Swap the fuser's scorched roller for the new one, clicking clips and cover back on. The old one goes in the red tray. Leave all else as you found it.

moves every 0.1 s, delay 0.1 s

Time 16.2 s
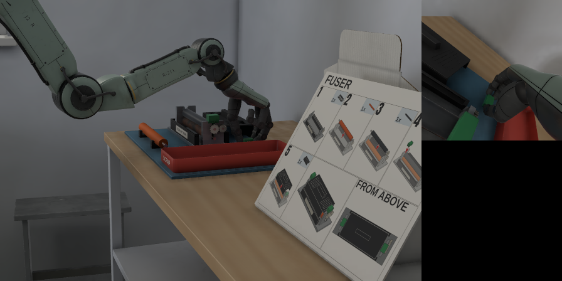C513 R522593664500600500595500532024t520535648i531578650m508578650r487552567e420558614

hold
Rt500501500i500501500m500501500
Rt500499500i500501500
R500500500t500496500i500505500m500505500r500500501
R500498500t500492500i499508500m500508500r500498505
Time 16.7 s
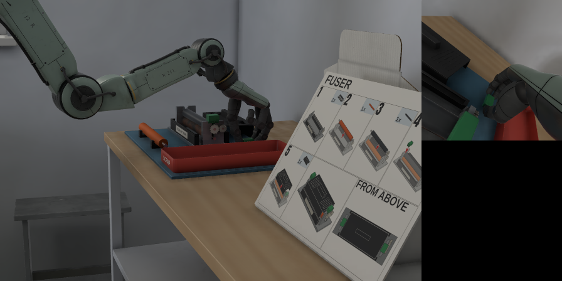C513 R522594664500600500595500532028t519532649i531580650m508580650r487552567e420558614

R500489500t500494500i499505500m500506500r500499506
R499479500t500497500m500502500r500499506
R496469501r500499506
R491462502r500498505
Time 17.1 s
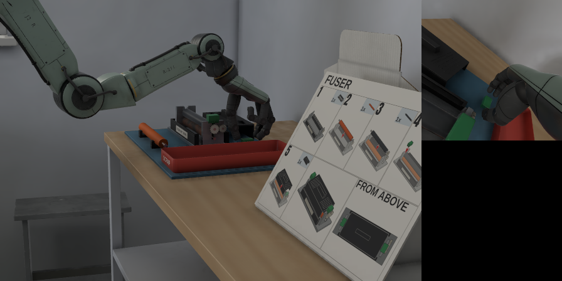C513 R522589664500600500595500532042t519526648i530587650m508587650r487551573e421557614

R481462503t500501500r500498504
R471467504
R463478505r500500501
R460488505
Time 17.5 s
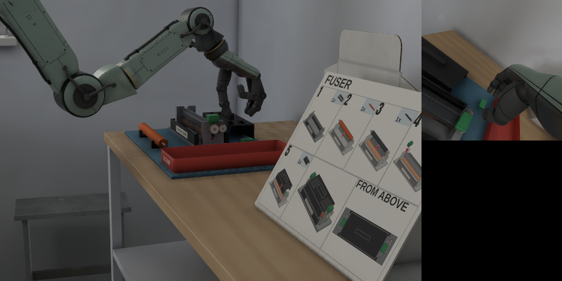C513 R514573666501600501595499532041t519526648i530586650m508587650r487548579e420557616

R466495504
R477499504
R488501502
hold
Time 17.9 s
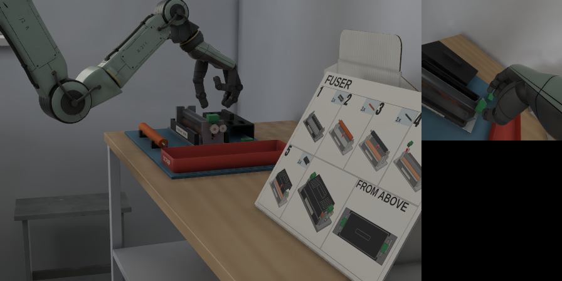C513 R500569668501600500595499532041t519526648i530586650m508587650r487548579e412561615

hold
hold
R500510500
R500520500
